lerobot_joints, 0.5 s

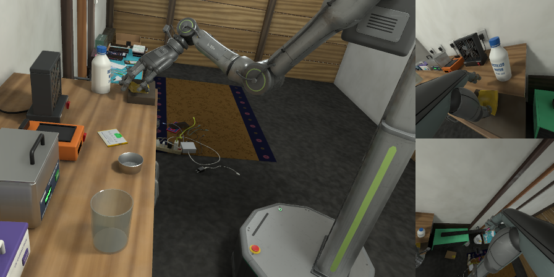R joints 132 14 21 15 -114 20, 673 -23 1725, 0 0 -100, 100 0 0, 114, tips 18 -13 147, 25 124 148, 5 125 149, -15 125 145, -33 123 122. L joints 30 -2 76 -40 -88 86, 726 286 849, 24 1 -97, -22 -97 -7, 89, tips 18 -47 148, 28 -150 135, 5 -156 141, -15 -65 145, -34 -123 122. Torso joints 841. Camera -11 1275 1365, 36 -79 -50, -85 -49 17
{"right_j1.pos": 132.4, "right_j2.pos": 13.9, "right_j3.pos": 21.2, "right_j4.pos": 15.1, "right_j5.pos": -113.8, "right_j6.pos": 20.1, "right_grip.pos": 100, "right_thumb_x.pos": 17.7, "right_thumb_y.pos": -12.7, "right_thumb_z.pos": 147.0, "right_index_x.pos": 25.1, "right_index_y.pos": 124.1, "right_index_z.pos": 148.4, "right_middle_x.pos": 4.7, "right_middle_y.pos": 124.7, "right_middle_z.pos": 149.1, "right_ring_x.pos": -14.9, "right_ring_y.pos": 125.1, "right_ring_z.pos": 144.7, "right_little_x.pos": -33.4, "right_little_y.pos": 123.0, "right_little_z.pos": 122.4, "left_j1.pos": 29.7, "left_j2.pos": -2.1, "left_j3.pos": 76.3, "left_j4.pos": -39.6, "left_j5.pos": -88.2, "left_j6.pos": 86.3, "left_grip.pos": 78, "left_thumb_x.pos": 18.5, "left_thumb_y.pos": -46.6, "left_thumb_z.pos": 148.2, "left_index_x.pos": 27.8, "left_index_y.pos": -150.3, "left_index_z.pos": 134.7, "left_middle_x.pos": 4.9, "left_middle_y.pos": -155.8, "left_middle_z.pos": 141.3, "left_ring_x.pos": -15.0, "left_ring_y.pos": -65.2, "left_ring_z.pos": 144.9, "left_little_x.pos": -33.5, "left_little_y.pos": -123.4, "left_little_z.pos": 122.1, "t1.pos": 840.9}

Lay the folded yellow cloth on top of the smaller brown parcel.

{"right_j1.pos": 132.8, "right_j2.pos": 13.9, "right_j3.pos": 20.3, "right_j4.pos": 15.0, "right_j5.pos": -113.3, "right_j6.pos": 20.0, "right_grip.pos": 100, "right_thumb_x.pos": 17.7, "right_thumb_y.pos": -12.6, "right_thumb_z.pos": 147.0, "right_index_x.pos": 25.1, "right_index_y.pos": 124.1, "right_index_z.pos": 148.4, "right_middle_x.pos": 4.7, "right_middle_y.pos": 124.6, "right_middle_z.pos": 149.1, "right_ring_x.pos": -14.9, "right_ring_y.pos": 125.1, "right_ring_z.pos": 144.7, "right_little_x.pos": -33.4, "right_little_y.pos": 122.9, "right_little_z.pos": 122.4, "left_j1.pos": 29.7, "left_j2.pos": -0.6, "left_j3.pos": 75.8, "left_j4.pos": -37.9, "left_j5.pos": -87.6, "left_j6.pos": 86.6, "left_grip.pos": 78, "left_thumb_x.pos": 18.4, "left_thumb_y.pos": -46.8, "left_thumb_z.pos": 148.1, "left_index_x.pos": 27.8, "left_index_y.pos": -151.0, "left_index_z.pos": 134.8, "left_middle_x.pos": 5.0, "left_middle_y.pos": -155.9, "left_middle_z.pos": 141.2, "left_ring_x.pos": -15.5, "left_ring_y.pos": -67.0, "left_ring_z.pos": 146.3, "left_little_x.pos": -33.4, "left_little_y.pos": -123.6, "left_little_z.pos": 122.2, "t1.pos": 840.7}
